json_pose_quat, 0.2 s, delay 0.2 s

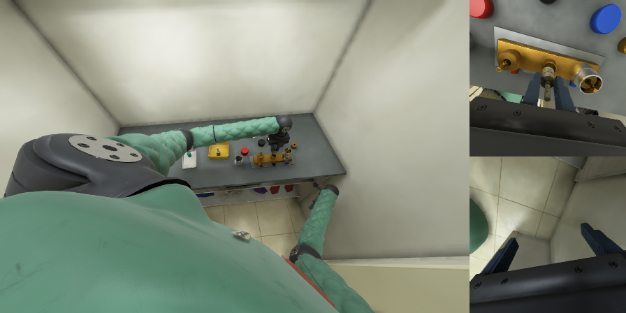R 732 -233 577, 0 0 -100, 95 -30 0, 110. L 725 159 921, 0 -1 -100, 67 -74 0, 23. Base. Head 34 55. Camera 126 42 1677, 46 32 -83, 56 -83 0
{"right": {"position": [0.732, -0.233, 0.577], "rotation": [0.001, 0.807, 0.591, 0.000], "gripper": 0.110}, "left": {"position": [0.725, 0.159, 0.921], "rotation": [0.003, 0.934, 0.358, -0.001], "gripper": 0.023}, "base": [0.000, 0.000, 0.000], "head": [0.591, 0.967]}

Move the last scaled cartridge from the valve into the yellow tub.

{"right": {"position": [0.731, -0.232, 0.577]}, "left": {"position": [0.697, 0.238, 0.941], "rotation": [0.002, 0.934, 0.358, -0.003], "gripper": 0.001}}
